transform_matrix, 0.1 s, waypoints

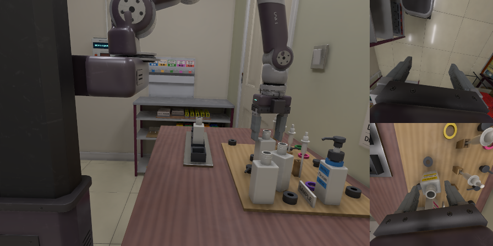R 92 -570 111, 0 0 -100, 13 -99 0, 65. L 442 245 273, 0 0 -100, 0 100 0, 94. Base. Camera -554 -312 310, 97 -2 -25, -1 -100 4
right matrix: 0.991 0.134 -0.001 0.092 0.134 -0.991 0.004 -0.570 -0.001 -0.004 -1.000 0.111; gripper: 0.065
left matrix: -1.000 0.000 -0.002 0.442 0.000 1.000 0.000 0.245 0.002 0.000 -1.000 0.273; gripper: 0.094
base: 0.000 0.000 0.000

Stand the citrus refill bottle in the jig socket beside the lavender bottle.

right matrix: 0.991 0.133 0.000 0.092 0.133 -0.991 0.001 -0.569 0.000 -0.001 -1.000 0.091
left matrix: -1.000 0.000 -0.001 0.442 0.000 1.000 0.000 0.245 0.001 0.000 -1.000 0.273
